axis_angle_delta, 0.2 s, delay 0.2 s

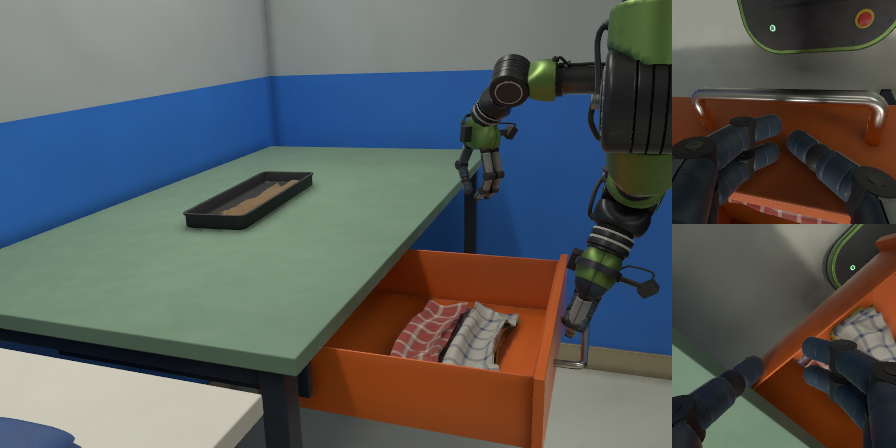R 354 -266 882, 7 0 -100, -76 64 -6, 28, tips 0 -23 145, 12 22 147, -12 22 147. L 150 28 742, 25 -27 -93, 22 95 -22, 4, tips 0 11 146, 12 -10 147, -12 -10 146. Base. Camera 136 1033 1204, 36 -89 -28, -93 -36 -5

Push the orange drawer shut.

right position: 0.0 0.0 0.0; gripper: 2.8; thumb: 0.0 0.0 0.0; index: 0.0 0.0 0.0; middle: 0.0 0.0 0.0
left position: 2.7 0.0 0.0; rotation: 0.23 -0.92 0.31 1.8; gripper: 0.4; thumb: 0.0 0.0 0.0; index: 0.0 0.0 0.0; middle: 0.0 0.0 0.0
base: 0.0 0.0 0.0
